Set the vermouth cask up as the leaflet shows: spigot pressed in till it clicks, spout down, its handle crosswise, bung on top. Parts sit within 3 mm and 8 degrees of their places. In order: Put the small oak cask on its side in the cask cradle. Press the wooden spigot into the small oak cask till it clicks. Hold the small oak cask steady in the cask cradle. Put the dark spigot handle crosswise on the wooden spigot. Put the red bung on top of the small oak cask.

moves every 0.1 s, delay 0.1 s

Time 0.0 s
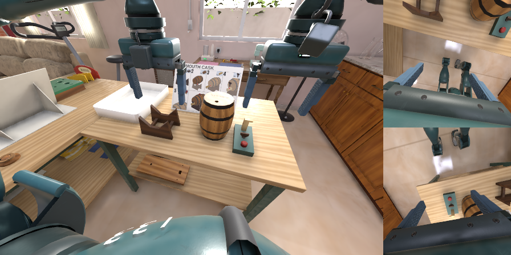C541 R547540312500600500403500526110e603498265 L480539324500600501596500473110e409498302

hold
B501501500
B502505500
B504511500
B506516499
B507520499
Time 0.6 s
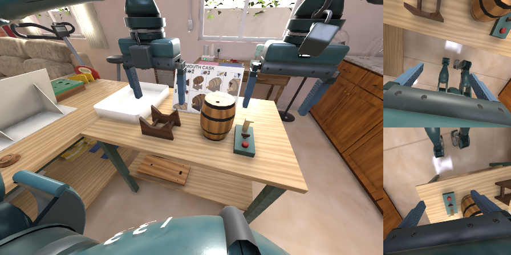C541 R547540312500600500403500526110e603498265 L480539324500600501596500473110e409498303

B509524499
B511528499
B512531499
B512533499
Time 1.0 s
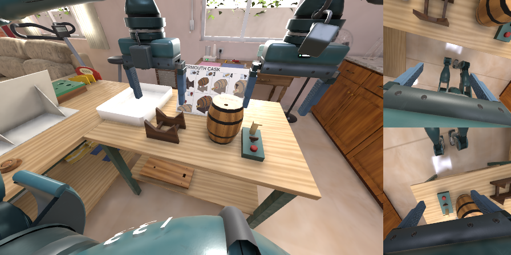C541 R547540312500600500403500526110e603498265 L480539324500600501596500473110e409498303

B513535499
B513536498
B513536498
B513535499
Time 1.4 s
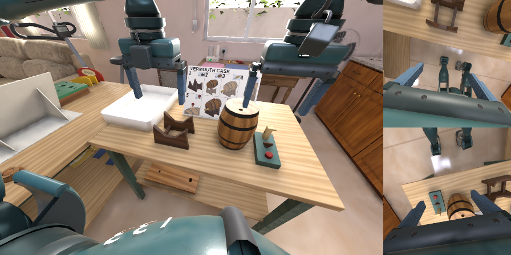C541 R547540312500600500403500526110e604498265 L480539324500600501596500473110e409498302

B513534499
B512532499
B511529499
B510525499
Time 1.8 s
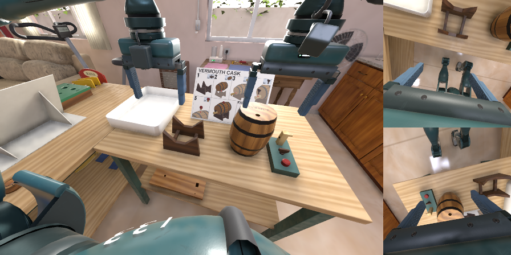C541 R547540312500600500403500526110e604498265 L480539324500600501596500473110e409498302

B508521499
B506517499
B505512499
B503507500
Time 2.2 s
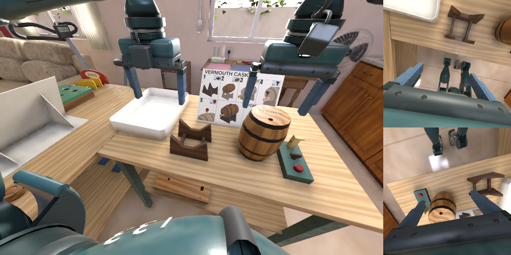C541 R547540312500600500403500526110e604498265 L480539324501600501596500473110e409498302

hold
hold
R503501504501502501500 L502503503501498500500
R506504511502504501500 L504509508503496499500
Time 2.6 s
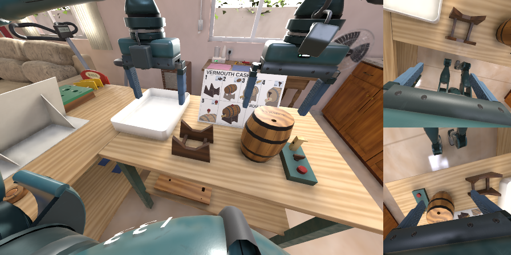C541 R547540312500600500403500526110e603498265 L480539324500600501596500473110e409498302

R510507519504507502500 L509516514506494498500
R513508526505511503500 L513521519508491497500
R515510530506514504500 L519524523509488496500
R515511533506516505500 L523526526509486495500
